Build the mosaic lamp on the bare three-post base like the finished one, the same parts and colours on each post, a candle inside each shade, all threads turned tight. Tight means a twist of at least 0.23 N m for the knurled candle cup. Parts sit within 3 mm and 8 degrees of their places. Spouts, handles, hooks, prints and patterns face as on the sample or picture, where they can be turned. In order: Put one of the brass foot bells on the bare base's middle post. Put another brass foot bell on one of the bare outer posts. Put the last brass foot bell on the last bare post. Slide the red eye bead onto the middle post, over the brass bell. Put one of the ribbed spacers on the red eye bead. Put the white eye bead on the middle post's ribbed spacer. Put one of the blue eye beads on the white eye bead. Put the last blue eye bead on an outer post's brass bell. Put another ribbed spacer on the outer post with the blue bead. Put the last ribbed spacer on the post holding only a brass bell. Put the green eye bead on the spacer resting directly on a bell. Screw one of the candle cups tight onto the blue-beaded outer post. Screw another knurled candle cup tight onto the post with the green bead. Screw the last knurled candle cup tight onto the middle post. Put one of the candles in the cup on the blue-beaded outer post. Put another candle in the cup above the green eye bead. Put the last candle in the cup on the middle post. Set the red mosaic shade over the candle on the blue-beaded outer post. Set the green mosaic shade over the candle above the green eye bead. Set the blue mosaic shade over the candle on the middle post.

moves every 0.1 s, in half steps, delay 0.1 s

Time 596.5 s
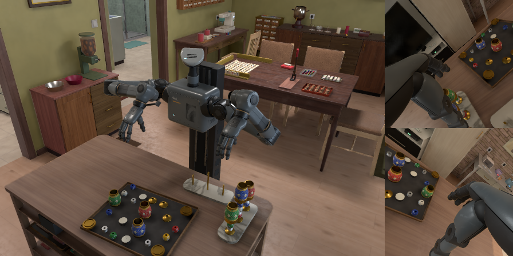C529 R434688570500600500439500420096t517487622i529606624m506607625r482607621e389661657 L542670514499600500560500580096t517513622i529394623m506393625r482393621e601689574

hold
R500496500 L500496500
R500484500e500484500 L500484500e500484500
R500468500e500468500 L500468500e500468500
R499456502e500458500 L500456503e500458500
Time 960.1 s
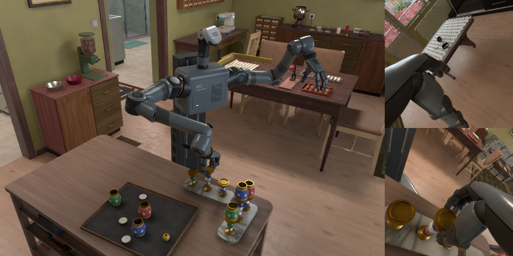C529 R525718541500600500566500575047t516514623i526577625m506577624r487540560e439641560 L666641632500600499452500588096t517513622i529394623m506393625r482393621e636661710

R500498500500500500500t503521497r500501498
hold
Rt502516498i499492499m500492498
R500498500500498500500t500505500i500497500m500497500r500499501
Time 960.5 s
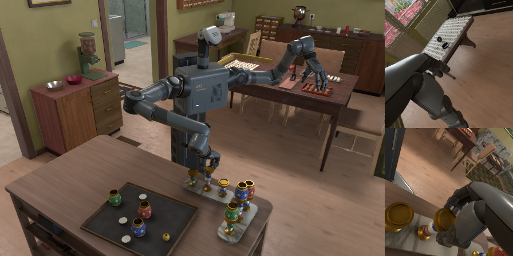C529 R525718541501600500567500575047t516514623i526577625m506577624r487541558e439641560 L666641632500600499452500588096t517513622i529394623m506393625r482393621e636661710

R499498502500494500500t499500500i500501500m500501500
R499498502500486500500t499499500i500501500m500501500e509496495
R500500500499476502500t500499500i500502500m500502500
R500500500499452502500t500498500i500502500m500502500
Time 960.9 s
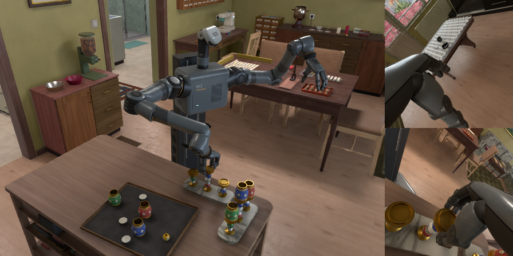C529 R525717541501600500563500578050t516512624i526578625m506578625r487540559e440641559 L666641632500600499452500588096t517513622i529394623m506393625r482393621e636661710

R499500502500430500500t500495500i501505500m500506500r500500501
R500500500500420500500t500496500r500500504e558518473
R501500498500418500500t501499500r500500505
R500500500499418502500t501501500r500500505
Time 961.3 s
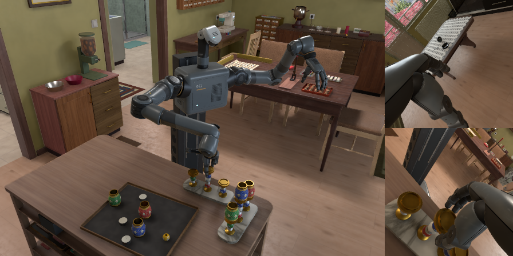C529 R525717541501600500521500598059t516508624i527583625m506583625r487540560e449644555 L665641632500600499452500588096t517513622i529394623m506393625r482393621e636661710

R499500502499418502500r500500504e554506482
R500500500499418502500
R500498500499420502500
R500500500500430500500
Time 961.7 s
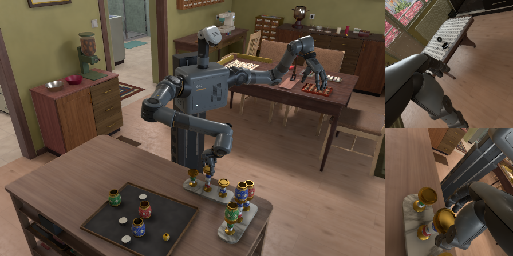C529 R525717541501600500453501588059t517509624i527584625m506584625r487540566e462646551 L666641632500600499452500588096t517513622i529394623m506393625r482393621e636661710

R500500500500444500500e525490495
R500500500499468502500
R500498500499488502500
R499500502
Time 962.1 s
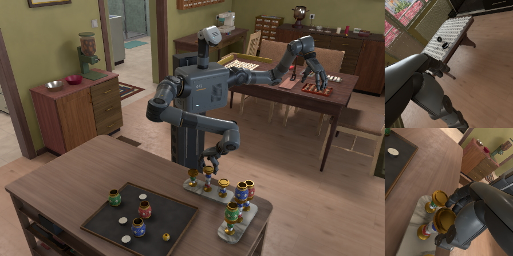C529 R525717540501600500426501567059t517509624i527584625m506584625r487540566e466645550 L666641632500600499452500588096t517513622i529394623m506393625r482393621e636661710

hold
R500500500500502500500t500503500i500497500m500497500
R500500500500506500500t500505500i500495500m500495500
R500502503500510500500t500505500m500495500
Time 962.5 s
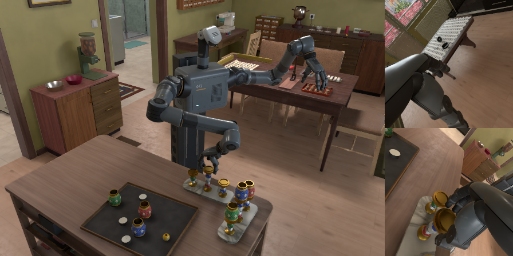C529 R525717541500600500426500567056t517510624i527583625m506583625r487540566e466645550 L665641632500600499452500588096t517513622i529394623m506393625r482393621e636661710

R499502502500518500500t500504500i500495500m500495500
R499500502500530500500t500499500i500495500m500495500
R499500502500552500500i500499500m500495500e482494503
R500500500500572500500t501501500i500499500m500499500
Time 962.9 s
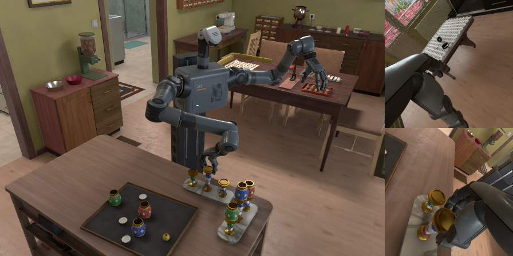C529 R525717541500600500440500580050t516511624i526578625m506577625r487540566e464646550 L666641632500600499452500588096t517513622i529394623m506393625r482393621e636661710

R498500499501588498500t501510499i500497499m500498499r500500499
R498500499501602498500t502518498i499493499m500494498r500500497e441488516
R498500499500608500500t502522497i499490498m500491497
R499500502500606500500r500500497
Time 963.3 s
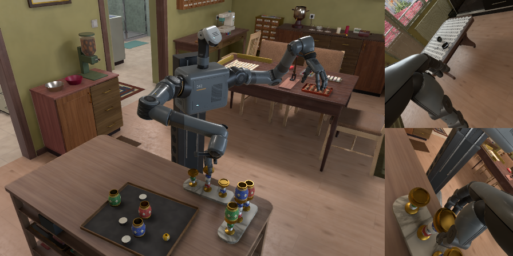C529 R525718541500600499515501599047t515513623i526577624m506576624r487540564e451643554 L666642632499600499452500588096t517513622i529394623m506393625r482393621e636661710

R499498502501586498500t503521497i499489499m500490498r500500497
R499498502501562498500
R499498502501534498500r500500497
hold
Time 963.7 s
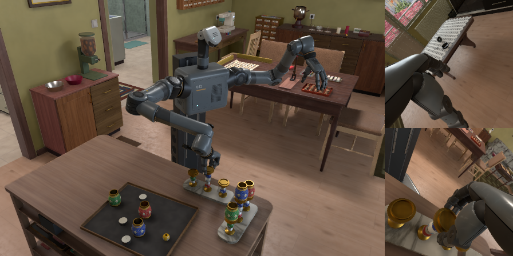C529 R525718541500600500560500580047t515513623i526577625m506576625r487540561e441641559 L666641632500600499452500588096t517513622i529394623m506393625r482393621e636661710

Rm500490497r500501497
hold
Rt503516498i499492499m500492498
R497498503497496500500t501506500i500497500m500497500r500499501
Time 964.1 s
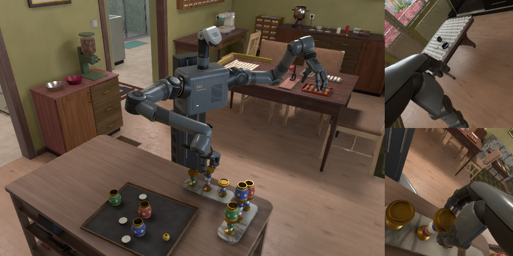C529 R525718541500600500560500580047t515513623i526577625m506576625r487541558e441641559 L666641632500600499452500588096t517513622i529394623m506393625r482393621e636661710

R496498505497494500500t500499500i500501500m500501500e504490498
R496498505500486500500t500499500i500501500m500501500
R497500503500476500500t500499500i500502500m500502500
R499500502500452500500t500498500i500503500m500502500
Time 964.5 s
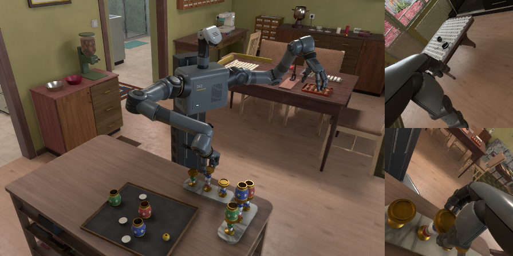C529 R525717541501600499554500584051t514510623i526578625m506578625r487540559e442639558 L666641632500600499452500588096t517513622i529394623m506393625r482393621e636661710

R500500500499428502500t501496500i501506500m500507500r500500502
R501500498499418502500r500500504
R503500500500418500500t502499500r500500505e559510478
R502500501500416500500t501502500m500501499r500500505
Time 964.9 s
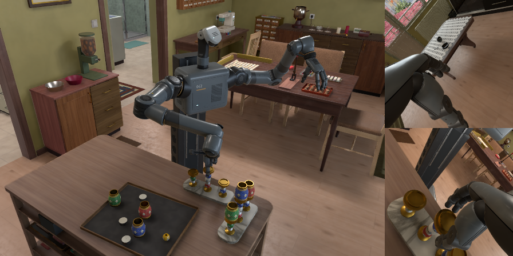C529 R525718541501600500497500600061t515507623i527584625m506585625r487540563e454644553 L666641632500600499452500588096t517513622i529394623m506393625r482393621e636661710

R500498500499416502500t501502500
R497500500499418502500r500500502e546504488
R498500499499420502500
R500500500499428502500r500500501
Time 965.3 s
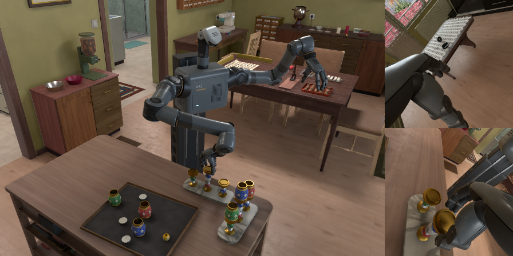C529 R525717541501600500439501579059t516509623i527584625m506584624r487540566e464645550 L666641632500600499452500588096t517513622i529394623m506393625r482393621e636661710

R502500501499442502500
R502500501500468500500
hold
hold
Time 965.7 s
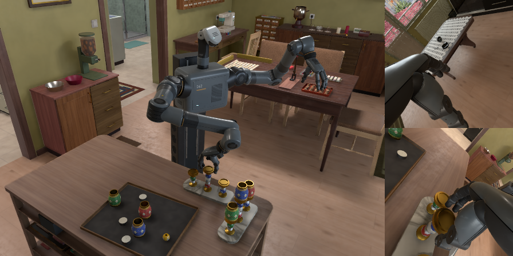C529 R525717541501600500420500560059t516509623i527584625m506584624r487540567e466645550 L666641632500600499452500588096t517513622i529394623m506393625r482393621e636661710

hold
R498500499500504500500t500503500i500498499m500498500
R498500499500510500500t500505500i500496499m500495500
R498500499500520500500t500505500i500495500
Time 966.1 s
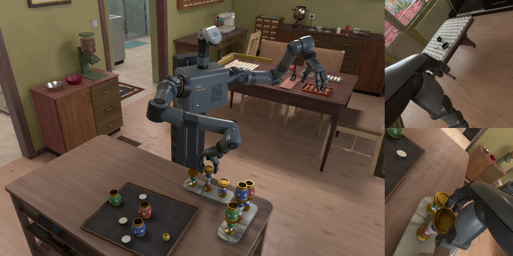C529 R525718541500600500422500562056t516510623i527582624m506583624r487540567e466646550 L666641632500600499452500588096t517513622i529394623m506393625r482393621e636661710

R500500500500532500500t501500500i499495500m500495500e496496499
R498500499500552500500i500495500m500495500
R498500499500568500500i500495500m500495500
R500500500500576500500i500501500m500496500
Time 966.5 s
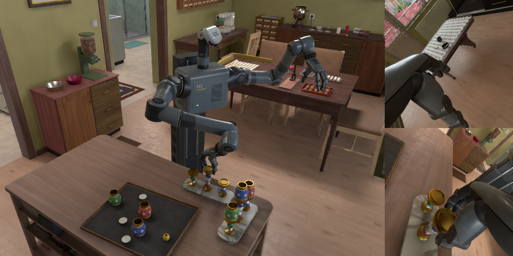C529 R525718541500600500444500583051t517510623i526578624m506577624r487540567e464645550 L666641632500600499452500588096t517513622i529394623m506393625r482393621e636661710

R500500500500580500500t500505500i500499500m500499500e458490510 Le500500500
R500500500500580500500t501514499i500496499m500496499r500500498
R500500500498578499500t501521498i499491499m500492498r500500497
R500500500500578497500i499491499m500490498
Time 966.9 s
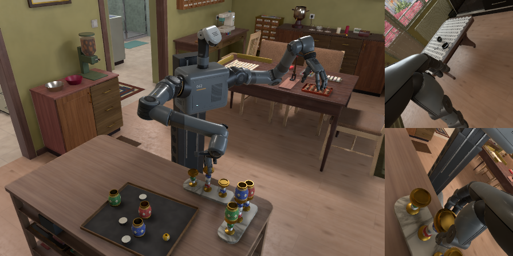C529 R525718541500600499508501600048t517513623i526577624m506577624r487540565e452644553 L666641632500600499452500588096t517513622i529394623m506393625r482393621e636661710

R500498500501578498500t502521497i499489499m500489497r500500497e444482524
R499498502501568498500m500488497r500500497
R500500500500556500500r500500497
R500500500500532500500r500500497
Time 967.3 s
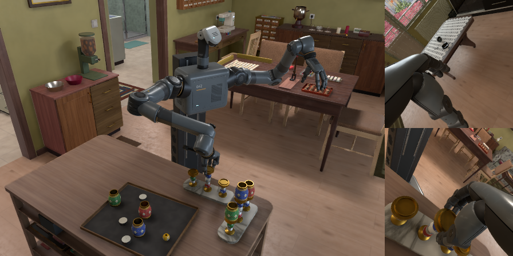C529 R525718541500600499552501585047t516513624i526576625m506577625r487540562e444641557 L666641632500600499452500588096t517513622i529394623m506393625r482393621e636661710

hold
Rm500489497r500501497
R500498500500500500500
hold
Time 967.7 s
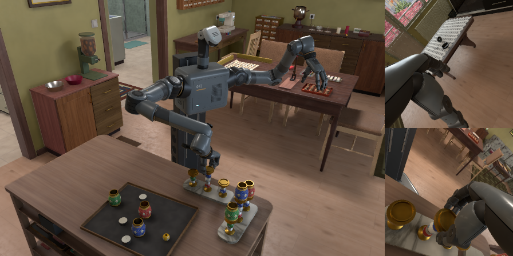C529 R525718541500600500560500580047t516513624i526576625m506576625r487541558e441640559 L666641632500600499452500588096t517513622i529394623m506393625r482393621e636661710

Rr500501499
hold
hold
Rr500501499
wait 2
R498498499498498499500t501510499i500495499m500494499
R498498499498494499500t500499500i500499500m500499500r500499501
R498498499500486500500i500501500m500501500
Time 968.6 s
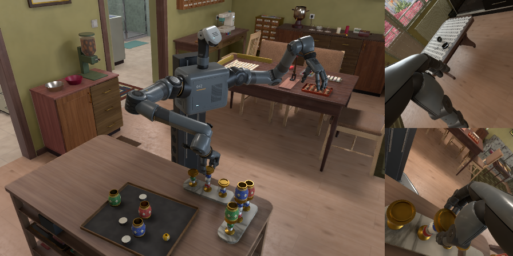C529 R525718541500600499559501581047t517513624i526576625m506577625r486543556e441640559 L666641632500600499452500588096t517513622i529394623m506393625r482393621e636661710

R500498500500476500500t500498500i500501500m500501500
R498498499500452500500t500498500i500502500m500502500
R497500500500430500500t500497500i500502500m500503500e551512475
R500502500499424502500t500496500i501507500m500506500r500499503
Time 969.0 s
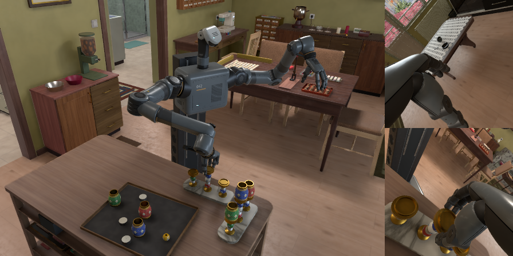C529 R525717541501600499541501591052t517511624i526579625m506579625r487542557e445642557 L665641632500600499452500588096t517513622i529394623m506393625r482393621e636661710

R502500501499424502500t500499500i501505500r500499505
R502500501500426503500r500498506e554510482
R500500500500426503500m500501500r500500506
R499500502500426500500t500501500
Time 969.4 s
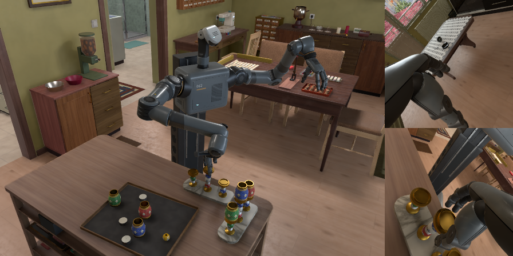C529 R525717541501600499484501599060t516508624i527584625m506584625r487540562e457644552 L666641632500600499452500588096t517513622i529394623m506393625r482393621e635661710

R499500502500428500500e535502492
R500500500499436502500r500500501
R500500500499446502500r500500501
R500498500500468500500
